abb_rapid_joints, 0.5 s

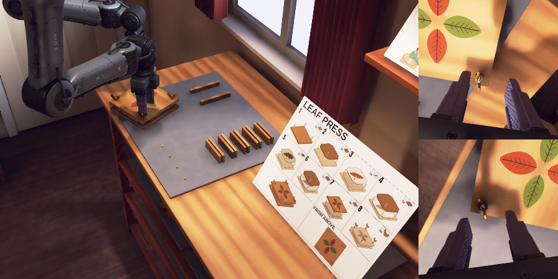R joints -16 11 -33 106 -1 -87 78, 266 -89 98, 0 0 -100, 68 74 0, 45. L joints -13 7 -25 103 -11 -87 62, 307 103 99, 1 0 -100, -41 91 -1, 46. Torso joints 765. Base. Camera -77 -1310 1024, 32 69 -65, 91 -42 1
T_ROB_R: MoveAbsJ [-16.3,10.7,-32.8,106.3,-0.9,-87.0,77.7], vmax, fine, tool0;
T_ROB_R: g_MoveTo 45.5;
T_ROB_L: MoveAbsJ [-13.4,6.9,-25.0,103.0,-11.4,-87.4,61.6], vmax, fine, tool0;
T_ROB_L: g_MoveTo 46.3;
Set_torso [765.0];
Set_base [0.0,0.0,0.0];

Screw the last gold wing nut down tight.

T_ROB_R: MoveAbsJ [-12.1,6.2,-21.9,101.5,-29.5,-87.8,35.7], vmax, fine, tool0;
T_ROB_L: MoveAbsJ [-18.9,10.9,-30.0,108.2,7.9,-86.0,85.3], vmax, fine, tool0;
Set_base [-0.1,0.1,0.0];
